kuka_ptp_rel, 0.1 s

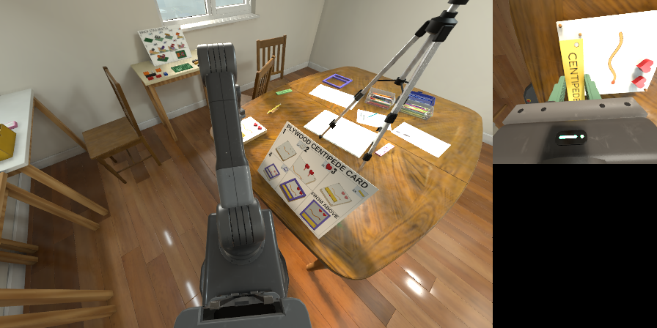R joints -6 59 63 0 58 -27, 684 -1 76, -1 0 -100, 54 -84 0, 35. Torso joints 440. Base. Camera -92 -5 725, 61 -5 -79, -8 -100 0

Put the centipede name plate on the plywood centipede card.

PTP_REL {A1 0.10, A2 0.89, A3 -0.82, A4 0.00, A5 -0.08, A6 -0.10}
GRIP(25.2)
